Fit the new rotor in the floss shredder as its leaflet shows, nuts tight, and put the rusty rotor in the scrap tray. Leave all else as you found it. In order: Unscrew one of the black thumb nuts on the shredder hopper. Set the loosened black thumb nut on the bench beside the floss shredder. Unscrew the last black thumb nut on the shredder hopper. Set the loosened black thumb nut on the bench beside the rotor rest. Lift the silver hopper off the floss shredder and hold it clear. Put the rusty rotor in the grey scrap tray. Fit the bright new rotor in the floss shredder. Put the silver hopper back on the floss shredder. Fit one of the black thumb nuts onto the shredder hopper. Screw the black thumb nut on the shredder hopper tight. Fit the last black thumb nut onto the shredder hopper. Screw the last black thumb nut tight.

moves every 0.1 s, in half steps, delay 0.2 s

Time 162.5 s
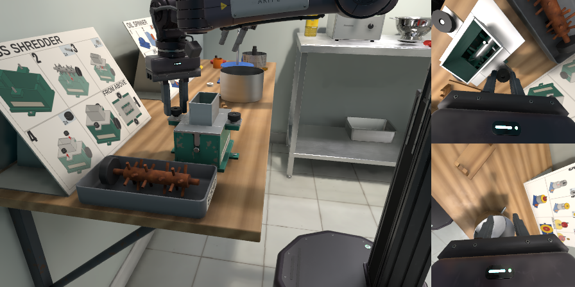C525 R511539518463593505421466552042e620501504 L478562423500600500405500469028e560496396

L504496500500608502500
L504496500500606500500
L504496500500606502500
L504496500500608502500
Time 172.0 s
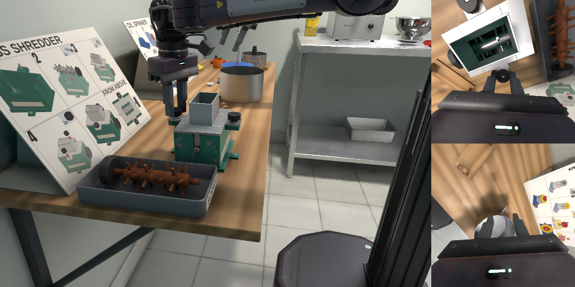C525 R511539518463593505421466552042e620501504 L478562422500600500431500428029e560496395

L500502500500602500500
L500502500500604500500
L502502500500604500500
L502502500500602500500
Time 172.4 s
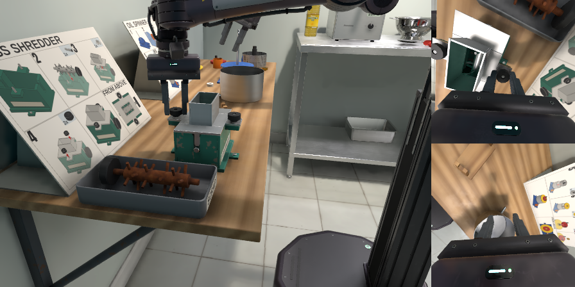C525 R511539518463593505421466552042e620501504 L478562422499600500400499498029e553493391

L502502500500604500500
L502502500500604500500
L502502500500602500500
L502502500500602500500
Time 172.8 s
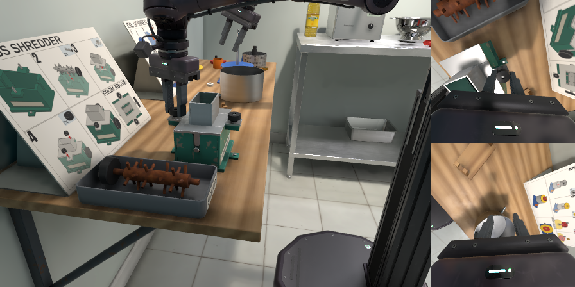C525 R511539518463593505421466552042e620501504 L478563423500600500435499576029e544486383

L502504500500604500500
L502504500500604500500
L502504498500604500500
L504504498500596500500e486484492
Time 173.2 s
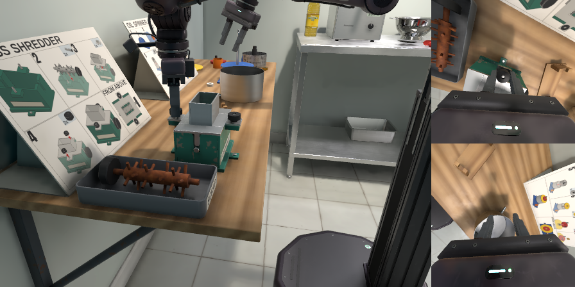C525 R511539518463593505421466552042e620501504 L478563423500600501508499600029e538481379

L504504498500580500500
L504504498500554500500
L504504498500524500500
L502504498500506500500
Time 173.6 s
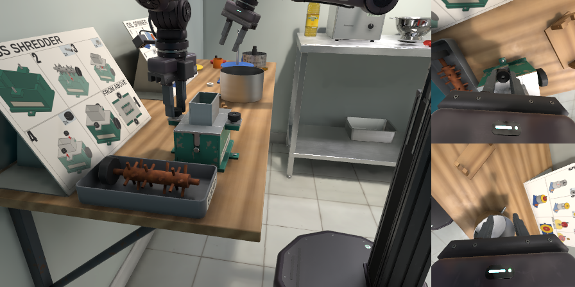C525 R511539518463593505421466552042e620501504 L478563423500600501562499578029e536478377

hold
hold
R502496500 L502498500500500500500
hold
hold
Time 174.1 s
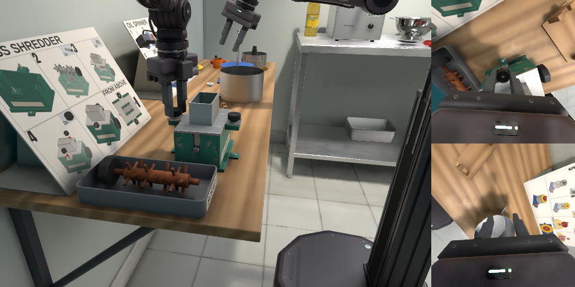C525 R511539518463593505421466552042e620501504 L478563423500600501565499576029e536478377

hold
R502496500 L504498500500500500500
hold
hold
hold
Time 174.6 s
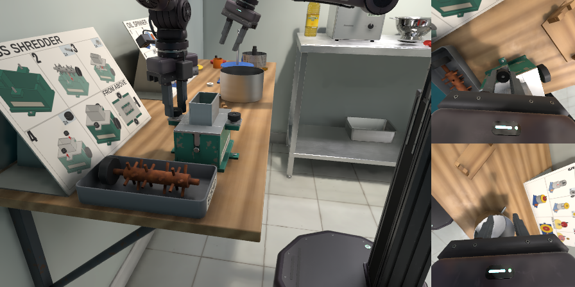C525 R511539518463593505421466552042e620501504 L478563423500600501565499576029e536478377

L504498500500500500511
hold
hold
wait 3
L500496500500492500500
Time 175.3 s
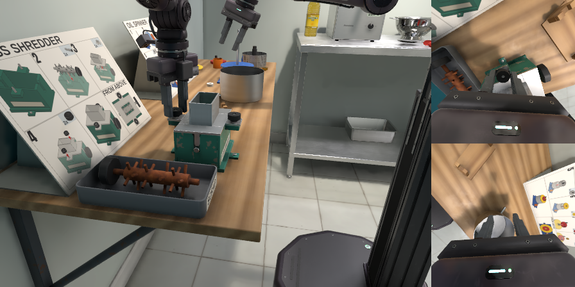C525 R511539518463593505421466552042e620501504 L478563423500600501565499576040e536478377

L500500500500466500500
L502504500500438500500
L504502500500416500500
L502498500500400502500
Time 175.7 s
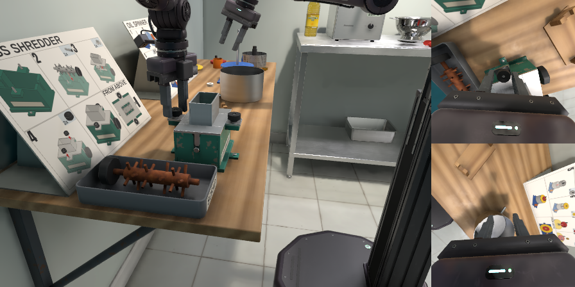C525 R511539518463593505421466552042e620501504 L478563422501600501551499586040e537479377

L502498500500394502500e521524519
L502498502500394500500
L504500502500394500500
L502498500500394500500
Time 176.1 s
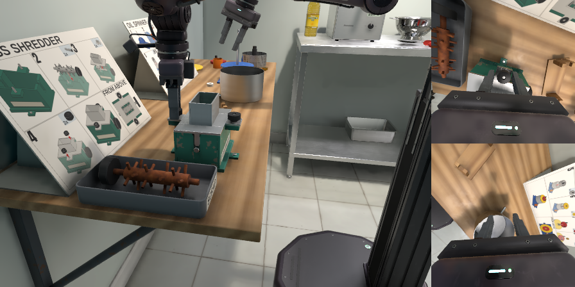C525 R511539518463593505421466552042e620501504 L478563422500600501478499598040e541484380

L502498500500394500500
L502498500498394500500e525522529
L504500500498394500500
L504498502500396500500
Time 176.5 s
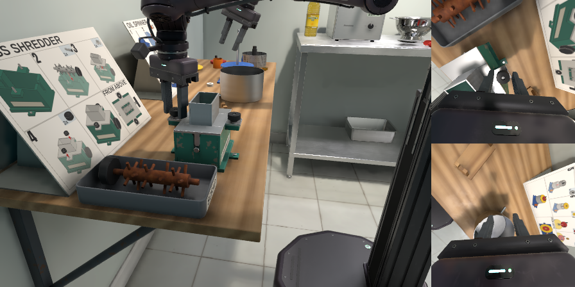C525 R511539518463593505421466552042e620501504 L478563422500600501415499552040e547489385

L502498500500396502500
L502498500500394502500
L502498500500394500500
L502498500500396500500
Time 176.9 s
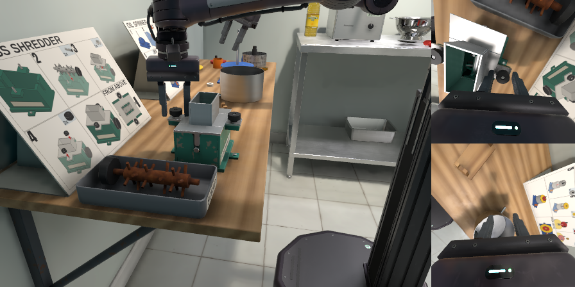C525 R511539518463593505421466552042e620501504 L478563422499600500403499474040e554493391

L502498500500396500500
L504498500500396500500
L502498500498396500500
L502498502498394502500
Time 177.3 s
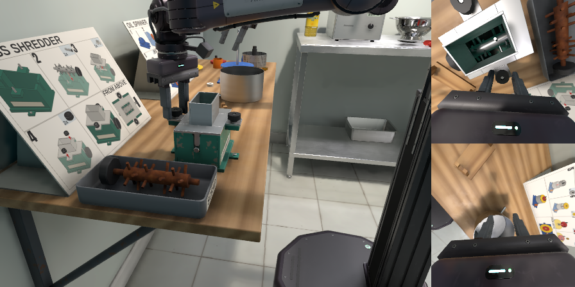C525 R511539518463593505421466552042e620501504 L478563422500600500443500418040e559496395

L502498502500394502500
L502500500500396500500
L500498500500396500500
L502498500500394500500
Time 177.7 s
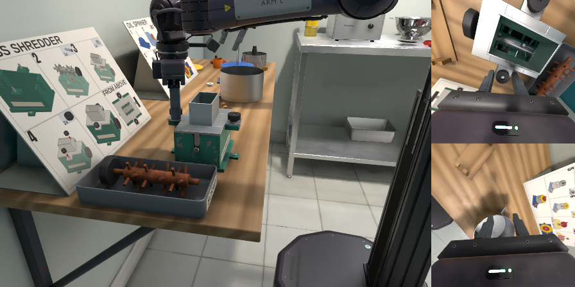C525 R511539518463593505421466552042e620501504 L478563422501600500530500405040e564497399

L502498500500394500500
L502500500498396500500
L502500500498396502500
L502498500500394502500
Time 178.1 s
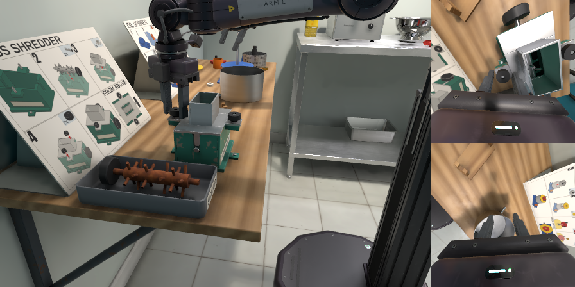C525 R511539518463593505421466552042e620501504 L478563422501600500590499455040e565497402

L502498500500394500500
L502498500500394500500
L502498500498394500500
L502500498500396500500
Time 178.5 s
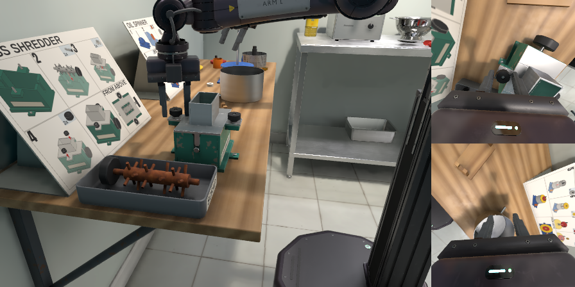C525 R511539518463593505421466552042e620501504 L478563423501600501594499534040e564497406

L500498500500396500500e485490522
L502498500500398500500
L502498498498412500500
L504498498498432500500
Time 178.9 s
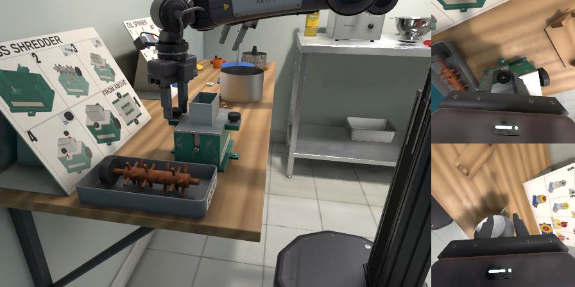C525 R511539518463593505421466552042e620501504 L478564423500600501541499591040e562495411

L502498500500464500500
L502498500500490500500
hold
hold
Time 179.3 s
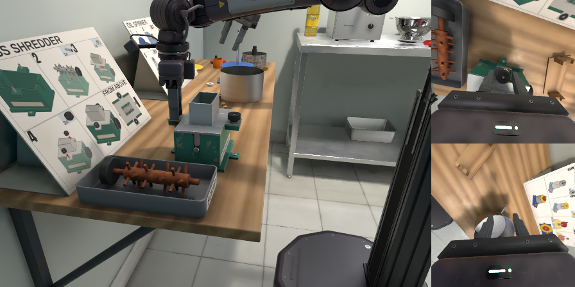C525 R511539518463593505421466552042e620501504 L478564423500600501501499600040e560493414

L502498500500500500477
hold
L502498500
hold
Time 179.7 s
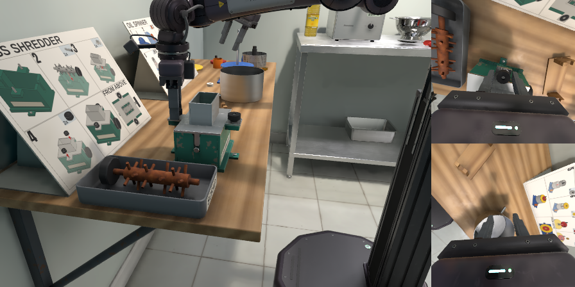C525 R511539518463593505421466552042e620501504 L478564423500600500500500600039e560493414

hold
hold
L502498498500508500500
L502498498500532500500
L502498498500558500500
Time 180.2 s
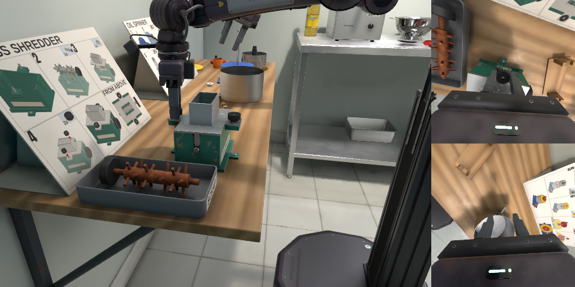C525 R511539518463593505421466552042e620501504 L478564423500600500501500600029e560493414

L502498498500582500500
L502498498500596500500
L502498498500602500500
L502498498500604500500
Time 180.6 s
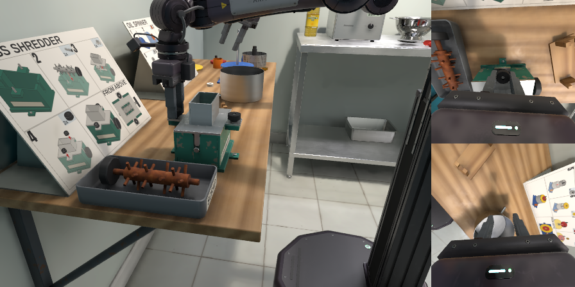C525 R511539518463593505421466552042e620501504 L478564423500600501540499592029e561495411

L502498498500604500500
L502498498500602500500
L502498498500604500500
L502498498500604500500
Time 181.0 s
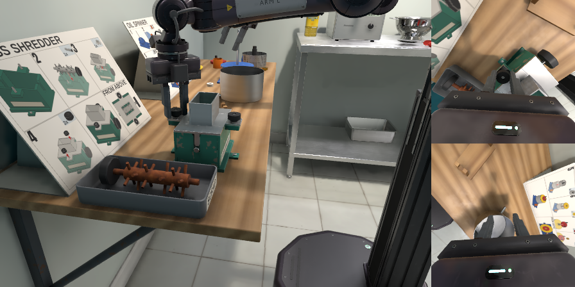C525 R511539518463593505421466552042e620501504 L478564423500600500592499538029e564496405

L502498498500604500500
L502496498500604500500
L502496498500602500500
L502496498500602500500
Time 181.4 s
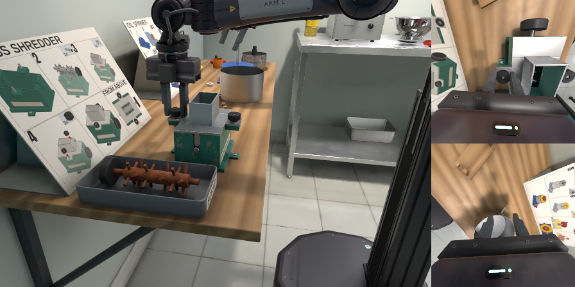C525 R511539518463593505421466552042e620501504 L478564423500600500588500453029e566497401

L502496498500604500500
L502496498498604500500
L502496498498604500500e476492483
L502496498498604500500
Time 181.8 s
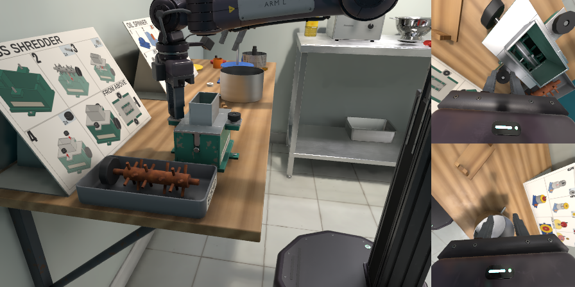C525 R510539518463593505421466552042e620501504 L478564423500600500530500405029e565497399

L500496498498604500500
L500496498498602500500
L500496498498604500500
L500496498498604502500
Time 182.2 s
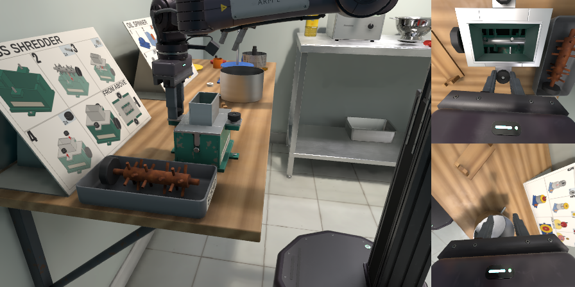C525 R511539518463593505421466552042e620500504 L478564423500600500455500411029e560496395

L500496498498604502500
L500494498500604502500
L500494498500604502500
L502494498500600502500
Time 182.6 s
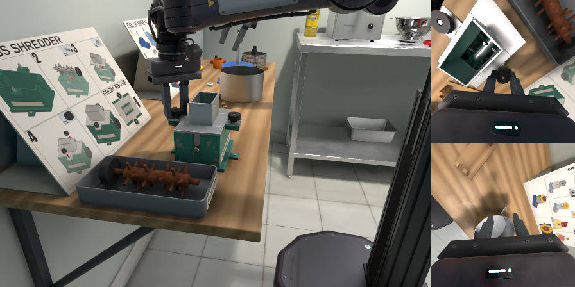C525 R511539518463593505421466552042e620500504 L478564423500600500409500459029e555494392

L502494498498586502500
L502494498498572502500
L502494498500564502500
L502494500500560500500
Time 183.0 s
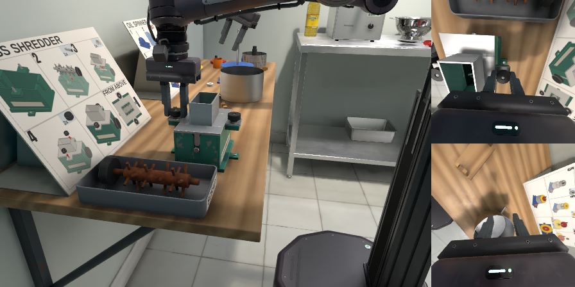C525 R510539518463593505421466552042e620500504 L478564423500600500407500536029e547489385

L502494500500558500500
L502494500500558500500
L502494500500560500500
L504494500500560502500
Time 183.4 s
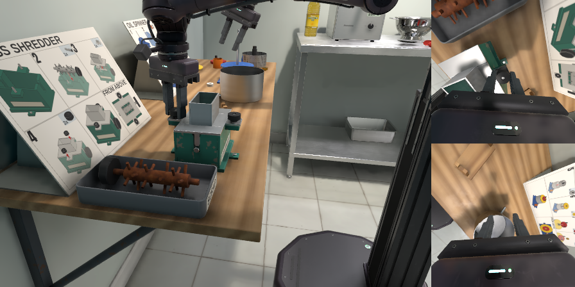C525 R511539518463593505421466552042e620500504 L478564422500600500430500571029e544486383

L504494500500560502500
L504496500500558500500
L504496498500556500500
L502496498500556500500
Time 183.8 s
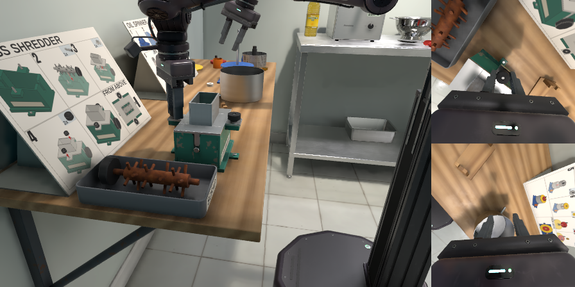C525 R510539518463593505421466552042e620500504 L478564423499600500467499594029e541483380

L504496500500558500500
L504496498500552500500
L502496498500532500500
L502496498
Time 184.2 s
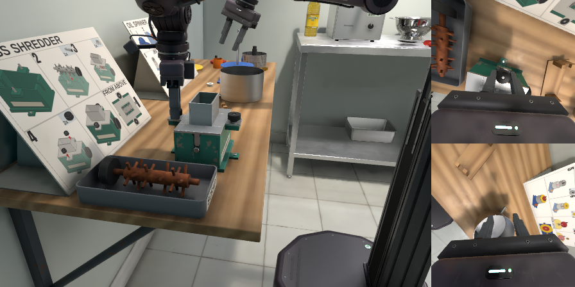C525 R511539518463593505421466552042e620500504 L478564423500600501506499600030e538481378

Le498502508
hold
hold
L502496498500522500500
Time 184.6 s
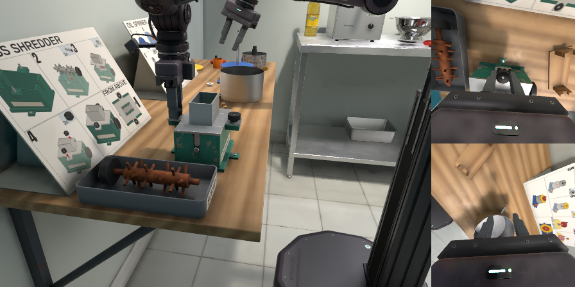C525 R511539518463593505421466552042e620500504 L478564423500600501515499599029e538481378

L502496498500540500500
L502496498500530500500
hold
hold
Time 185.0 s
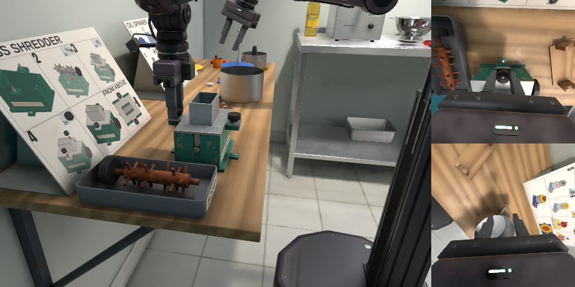C525 R511539518463593505421466552042e620501504 L478564423500600501531499595029e537480378

L504496498500504500516
hold
hold
hold
hold
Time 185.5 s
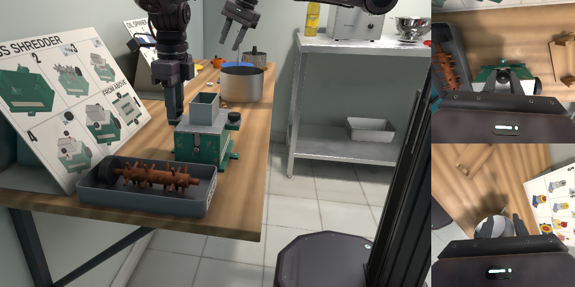C525 R511539518463593505421466552042e620501504 L478563423500600501534499594034e537479377

hold
hold
hold
hold
